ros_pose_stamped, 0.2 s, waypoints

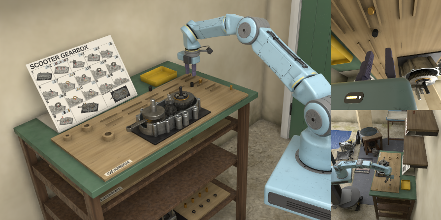R 688 -274 96, 1 1 -100, -96 27 -1, 29. Camera -102 1148 847, 48 -72 -50, -85 -52 -8
pose: {position: {x: 0.6876, y: -0.2736, z: 0.0961}, orientation: {x: -0.604, y: 0.797, z: 0.000, w: 0.006}}
gripper: {position: 0.0289}

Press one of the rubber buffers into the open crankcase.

pose: {position: {x: 0.6902, y: -0.2892, z: 0.0721}, orientation: {x: -0.603, y: 0.798, z: -0.001, w: 0.001}}
